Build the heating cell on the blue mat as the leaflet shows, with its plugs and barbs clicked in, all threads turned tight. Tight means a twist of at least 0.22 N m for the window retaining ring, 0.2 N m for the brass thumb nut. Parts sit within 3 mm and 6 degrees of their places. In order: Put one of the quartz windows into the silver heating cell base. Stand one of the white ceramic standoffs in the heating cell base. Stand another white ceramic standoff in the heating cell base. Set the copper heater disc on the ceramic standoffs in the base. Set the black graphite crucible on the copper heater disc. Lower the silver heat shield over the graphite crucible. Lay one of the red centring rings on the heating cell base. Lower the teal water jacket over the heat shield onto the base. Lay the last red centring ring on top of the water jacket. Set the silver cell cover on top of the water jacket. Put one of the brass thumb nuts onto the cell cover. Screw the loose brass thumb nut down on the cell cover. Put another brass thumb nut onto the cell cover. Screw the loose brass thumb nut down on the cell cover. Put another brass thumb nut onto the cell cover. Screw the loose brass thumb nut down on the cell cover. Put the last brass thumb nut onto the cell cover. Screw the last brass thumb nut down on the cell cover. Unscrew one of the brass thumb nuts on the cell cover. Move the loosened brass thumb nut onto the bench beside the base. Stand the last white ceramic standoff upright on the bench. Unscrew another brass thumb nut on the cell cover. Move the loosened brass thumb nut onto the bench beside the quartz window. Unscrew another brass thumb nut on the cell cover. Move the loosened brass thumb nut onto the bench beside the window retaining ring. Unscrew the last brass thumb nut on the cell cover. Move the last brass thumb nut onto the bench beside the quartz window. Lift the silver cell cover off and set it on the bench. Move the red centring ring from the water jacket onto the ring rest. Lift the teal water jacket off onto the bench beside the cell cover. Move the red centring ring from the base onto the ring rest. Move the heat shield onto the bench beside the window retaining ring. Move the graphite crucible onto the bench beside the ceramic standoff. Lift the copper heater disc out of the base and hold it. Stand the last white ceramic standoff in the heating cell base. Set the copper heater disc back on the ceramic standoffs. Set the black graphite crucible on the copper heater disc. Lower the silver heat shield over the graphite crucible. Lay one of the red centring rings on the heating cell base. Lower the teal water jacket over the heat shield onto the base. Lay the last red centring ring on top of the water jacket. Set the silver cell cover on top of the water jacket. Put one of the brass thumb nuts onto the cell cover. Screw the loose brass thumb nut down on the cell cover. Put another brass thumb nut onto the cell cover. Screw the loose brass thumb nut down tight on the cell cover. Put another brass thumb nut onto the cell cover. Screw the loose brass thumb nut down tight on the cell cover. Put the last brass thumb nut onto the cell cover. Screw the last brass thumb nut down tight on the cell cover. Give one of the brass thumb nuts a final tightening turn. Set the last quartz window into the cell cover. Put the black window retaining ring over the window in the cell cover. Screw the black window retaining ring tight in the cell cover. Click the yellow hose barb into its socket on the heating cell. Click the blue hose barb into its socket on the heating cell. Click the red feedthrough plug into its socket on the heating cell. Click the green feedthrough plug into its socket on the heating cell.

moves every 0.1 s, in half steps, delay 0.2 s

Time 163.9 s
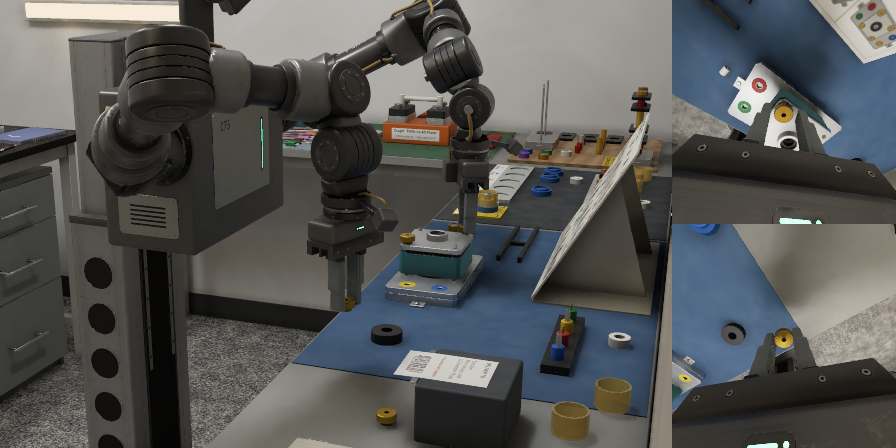C516 R505620558500600500436500423025e452536531 L559619652499600500530500405034e551533712

L500500500500376500500e498496499
L500500500500378500500e500498500
L499500502502376501500e500500500
L499500502502378501500e502504501
L500500500500378500500e498498499
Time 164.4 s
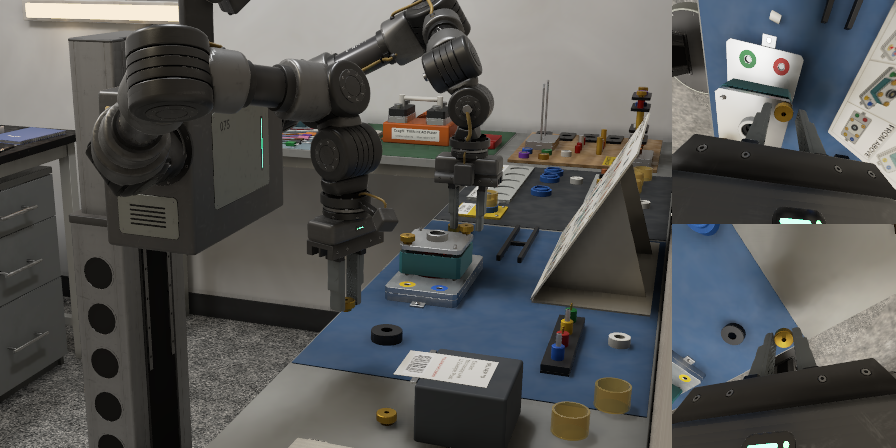C516 R505619558500600500436500423025e452536531 L560619652500600500599500485034e551533712

L500500500500384500487
L500498500500426500500e502502501
L500500500500468500500
L500500500500492500500
hold
